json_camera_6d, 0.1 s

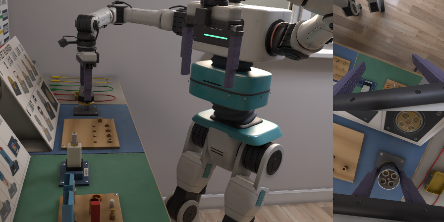R -300 -61 1384, -8 95 32, -39 -32 86, 58. L 96 -85 902, -8 95 32, 68 28 -67, 128. Base. Camera 1323, 8 -95 -32
{"right": {"position": [-0.300, -0.061, 1.384], "rotation": [-0.917, 0.060, -0.394, -0.391, -0.321, 0.862], "gripper": 0.058}, "left": {"position": [0.096, -0.085, 0.902], "rotation": [0.727, -0.166, 0.667, 0.683, 0.282, -0.674], "gripper": 0.128}, "base": [0.000, 0.000, 0.000]}

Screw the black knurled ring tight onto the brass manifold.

{"right": {"position": [-0.300, -0.061, 1.384], "rotation": [-0.995, -0.051, -0.084, -0.063, -0.323, 0.944], "gripper": 0.048}, "left": {"position": [0.096, -0.085, 0.902], "rotation": [0.727, -0.166, 0.667, 0.683, 0.282, -0.674], "gripper": 0.128}, "base": [0.000, 0.000, 0.000]}
